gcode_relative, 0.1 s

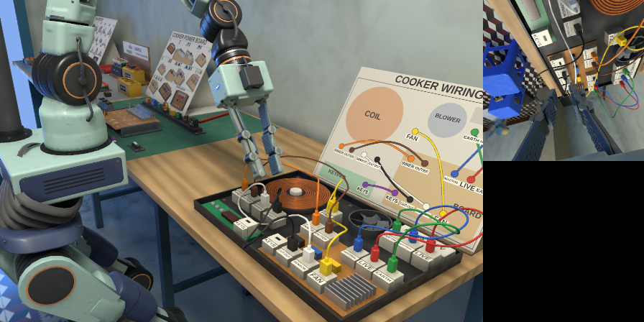R 246 -392 964, -5 -57 -82, 100 -8 0, 25. Base. Camera -195 -942 1257, 53 76 -38, 82 -58 0

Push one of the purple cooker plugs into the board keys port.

G91 G1 X1.4 Y9.4 Z5.4 A2.2 B0.7 C3.1 S24.9
